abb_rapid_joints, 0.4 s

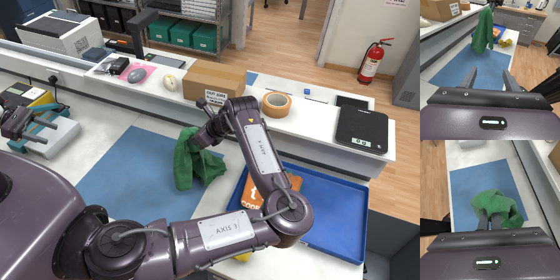R joints 81 53 -75 94 -64 21 55, 548 -117 289, 11 66 -75, 99 -16 0, 5. L joints 65 110 -83 113 -32 59 45, 377 339 301, 28 -86 -42, -95 -31 0, 59. Torso joints 859. Base. Camera -42 -437 975, 64 28 -72, 40 -92 -1
T_ROB_R: MoveAbsJ [80.7,52.9,-75.1,94.0,-64.5,21.0,54.6], vmax, fine, tool0;
T_ROB_R: g_MoveTo 5.3;
T_ROB_L: MoveAbsJ [64.9,109.8,-82.6,112.6,-32.1,58.8,44.7], vmax, fine, tool0;
T_ROB_L: g_MoveTo 59.4;
Set_torso [858.8];
Set_base [0.0,0.0,0.0];

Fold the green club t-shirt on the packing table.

T_ROB_R: MoveAbsJ [76.9,59.0,-65.1,107.6,-54.9,21.3,70.2], vmax, fine, tool0;
T_ROB_R: g_MoveTo 3.7;
